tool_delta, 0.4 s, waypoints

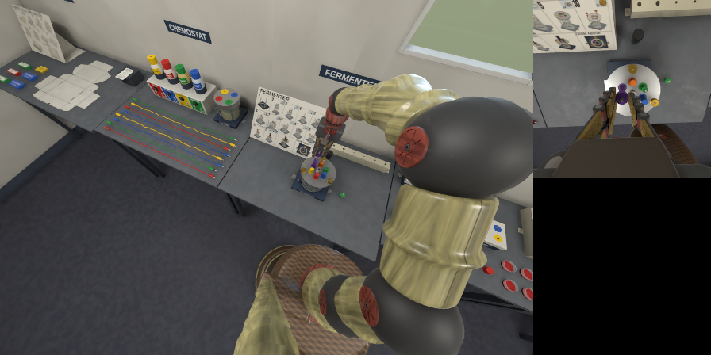R 236 681 455, 0 100 -1, 90 0 -43, 23. Base. Camera 1722, 0 90 44, 100 0 0

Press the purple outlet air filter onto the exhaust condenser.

R492501502501501500487 B500500501
